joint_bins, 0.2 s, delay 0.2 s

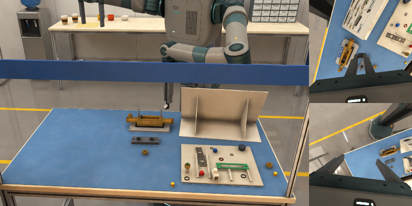R joints 112 80 -80 127 -67 112 -128, 384 -436 519, 0 0 -100, 0 100 0, 128. L joints 76 29 -97 127 -108 87 -107, 426 78 207, 0 0 -100, 46 89 0, 22. Torso joints 929. Base. Camera 1619 788 889, -74 -49 -45, -55 83 0

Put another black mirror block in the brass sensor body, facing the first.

128 128 128 128 128 128 129 255 120 116 117 118 114 121 105 34 128 128 128 128
